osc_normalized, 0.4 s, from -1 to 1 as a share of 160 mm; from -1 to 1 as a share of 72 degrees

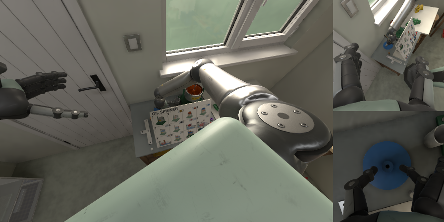R 605 -312 56, 37 -28 -89, -47 -88 8, 51, tips 0 -35 145, 23 103 129, 0 33 147, -23 102 129. L 457 87 585, 23 -78 -58, -97 -15 -18, 126, tips 0 76 145, 23 -74 147, 0 -74 147, -23 -74 147. Base. Camera 115 -38 842, 46 -30 -84, -54 -84 0

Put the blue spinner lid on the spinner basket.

[0.019, -0.004, -0.028, 0.001, -0.005, 0.000, 0.20, 0.000, 0.000, 0.000, 0.000, 0.000, 0.000, 0.000, 0.000, 0.000, 0.000, 0.000, 0.000, 0.000, 0.000, 0.000, 0.000, 0.000, 0.000, -1.00, 0.000, 0.000, 0.000, 0.000, 0.000, 0.000, 0.000, 0.000, 0.000, 0.000, 0.000, 0.000, 0.000, 0.000, 0.000]
